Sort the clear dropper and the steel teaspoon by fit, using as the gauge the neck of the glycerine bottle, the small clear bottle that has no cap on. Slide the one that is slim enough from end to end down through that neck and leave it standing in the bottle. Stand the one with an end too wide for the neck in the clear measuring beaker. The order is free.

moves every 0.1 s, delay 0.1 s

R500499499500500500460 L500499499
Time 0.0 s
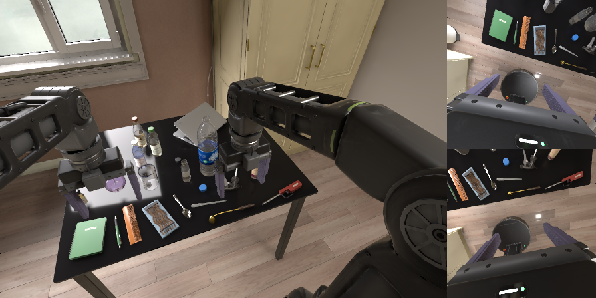C541 R513622349500600500591500542110e551541275 L434617330500600500591500542110e437542246

R497503502500499500460
R491509507500498499460
R487516512501493497500
R484522516502487495500
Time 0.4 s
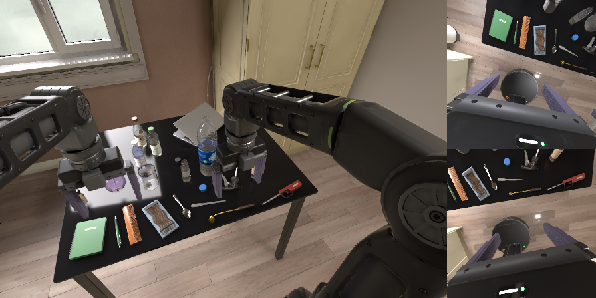C541 R509626352502600500589498546101e555543284 L434617330500600500591500542110e437542246

R481528518502482494460
R479533520501480493460e507528561
R478536522501479493460e491526554
R477537521501480492460e477521544
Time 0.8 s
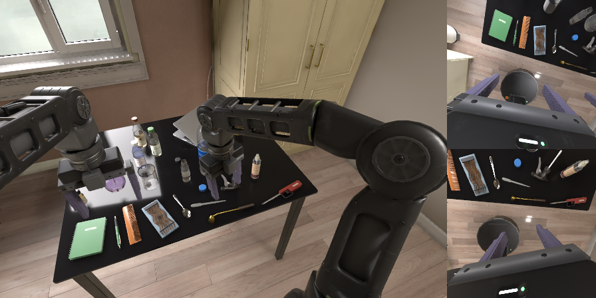C541 R500640361512599503571489570065e558554309 L434617330500600500591500542110e437542246

R477537521500481492462e469518536
R477537521500481492500e464518531
R478537521499482493500e460518526
R478536522499482493500e457518521
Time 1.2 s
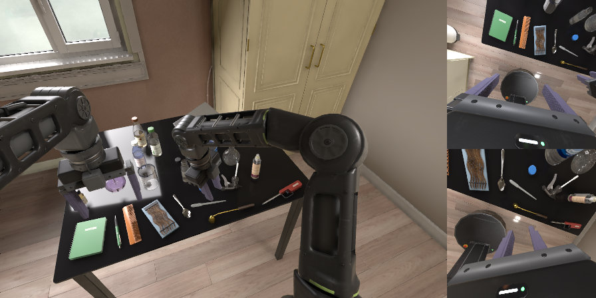C541 R490657371523597506547483587029e542563324 L434617330500600500591500542110e438542246

R478536523499482492500e454520517
R478537522498483492500e451523514
R478536522497483492500e449526510
R479536523497482492500e448530506
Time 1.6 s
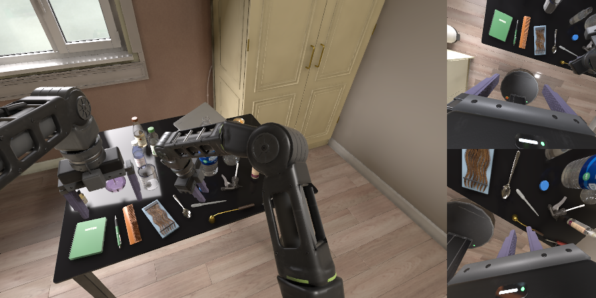C541 R480674381533594509520483597027e521574331 L434617330500600500591500542110e438542246

R479535522496481491500e448536502
R480534522495480490500e449542499
R483530520496481490500e456543497
R488524515496484492500e467538495
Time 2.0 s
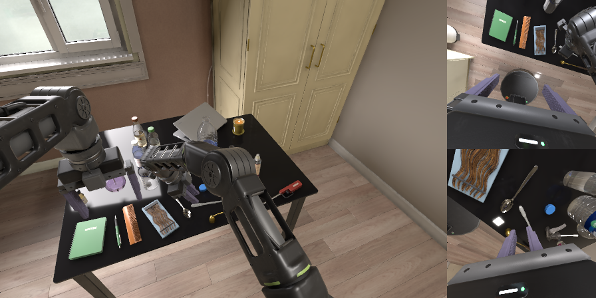C541 R472690390544589513490490599027e499592331 L434617330500600500591500542110e438542245

R493517510497489495500e479528495
R496511506499494497500e487520497
R499506503500497499500e493510498
R500502501e495503498 L501500499
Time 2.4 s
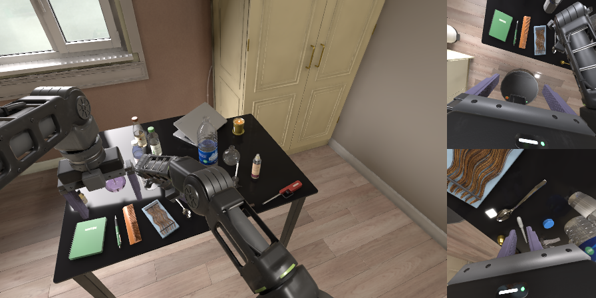C541 R469696393548586515478495598027e492601329 L434617330500600500591500542110e438542245

hold
hold
R501499499500500500500
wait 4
R501499499
hold
R501499499
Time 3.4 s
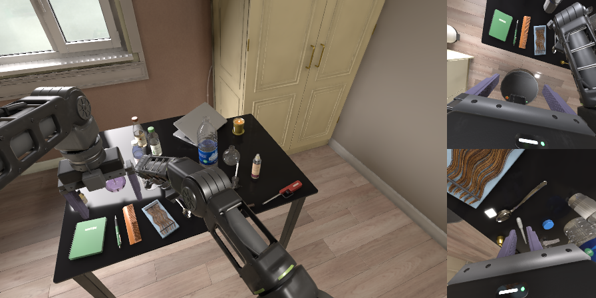C541 R469696393548586516478495597027e492600329 L434617330500600500591500542110e438542245

hold
R501499499
hold
R502505499
R503514500
R504518500
